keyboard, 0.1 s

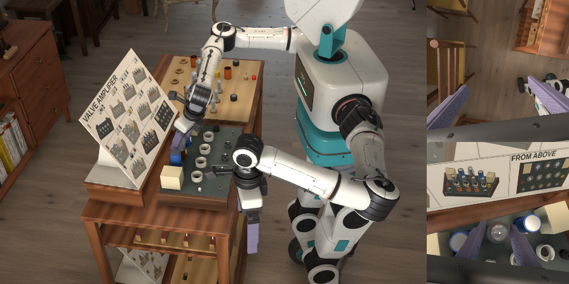R -165 1117 1309, -34 91 22, 54 0 84, 50. L 45 985 817, 0 100 0, -13 0 99, 128. Base. Camera 1233, -3 65 76, 100 4 0

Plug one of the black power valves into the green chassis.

-
